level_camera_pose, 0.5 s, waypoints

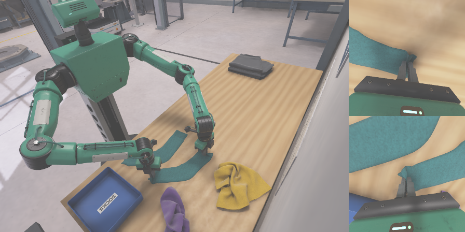R -194 832 507, 1 100 0, 100 -1 -10, 3. L 76 831 620, 1 100 0, 63 0 78, 7. Base. Camera 1646, -7 67 74, 99 10 0
R451708377501600500600499490003 L519708405501600500563500578007 B500500500

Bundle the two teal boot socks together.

R451696378505600500599495491000 L518696406498600496562504578002
